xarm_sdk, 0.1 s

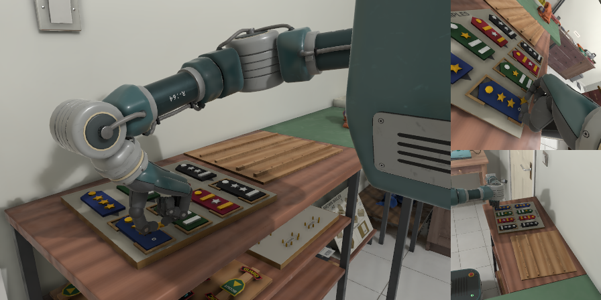R 397 141 881, 0 -1 -100, 4 -100 1, 2, tips 18 33 107, 18 56 108, 6 45 63, -10 42 56, -22 42 51. Base. Camera -37 399 1175, 70 -65 -30, -68 -73 -1
arm.set_servo_cartesian([396.5, 141.2, 881.4, 179.7, 0.1, 2.3])
arm.set_gripper_position(21)
arm.move_thumb(17.6, 33.2, 106.9)
arm.move_index(18.5, 56.2, 108.2)
arm.move_middle(6.4, 44.9, 62.9)
arm.move_ring(-10.1, 42.0, 56.3)
arm.move_little(-21.8, 41.7, 51.2)
base.move(0.0, 0.0, 0.0)

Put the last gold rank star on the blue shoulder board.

arm.set_servo_cartesian([390.8, 155.1, 878.5, 180.2, 0.1, 2.8])
arm.set_gripper_position(4)
arm.move_thumb(17.9, 38.1, 103.9)
arm.move_index(19.5, 50.3, 104.8)
arm.move_middle(6.4, 44.9, 62.8)
arm.move_ring(-10.6, 41.5, 56.8)
arm.move_little(-21.3, 41.2, 51.5)
base.move(0.1, 0.1, 0.0)
